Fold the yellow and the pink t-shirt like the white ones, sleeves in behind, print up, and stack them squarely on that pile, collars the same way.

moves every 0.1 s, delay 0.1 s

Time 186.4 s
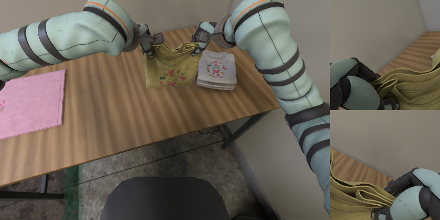C559 R521571345468594515495483598003t513531604i520546605m503546605e590581293 L490571343530594518505517402002t513471605i518457606m502455604e406552301 E500552

hold
hold
hold
hold
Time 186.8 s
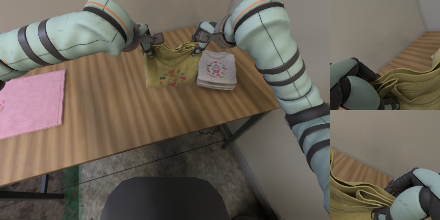C559 R521571345469594515495483598003t513531604i520546605m503546605e590581294 L490571343530594518505517402002t513471605i518457606m502455604e406552301 E500552

hold
hold
hold
B501499499
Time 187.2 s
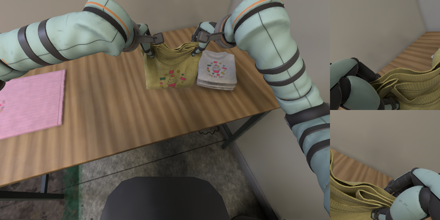C559 R521571345469594515495483598003t513531604i520546605m503546605e590581294 L490571343530594518505517402002t513471605i518457606m502455604e406552301 E500552

B507494494
B517485485
B528475476
B536467469
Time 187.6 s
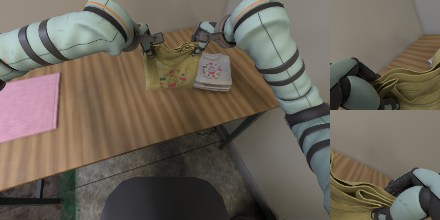C558 R522571346469594515495482598003t513531604i520546605m503546605e590582295 L491571344531593519505518402002t513471605i518457606m502455604e406552301 E500552

B540462465
B541461463
B539463465
B534469470
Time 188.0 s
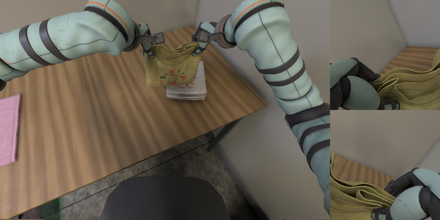C559 R521572345468594514495483598003t513531604i520546605m503546605e586581291 L490572343530594518505517402002t513471605i518457606m502455604e402552296 E500552

B525477478
B514487488
hold
hold
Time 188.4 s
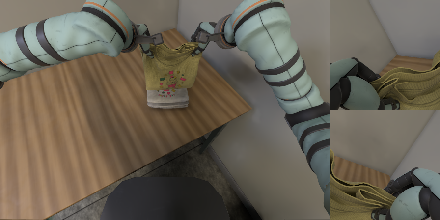C559 R521572344468594514495483598003t512531604i520546605m503547605e588581292 L489572342530594518505517402002t513471605i518457606m502455604e403551299 E500552

hold
hold
hold
hold
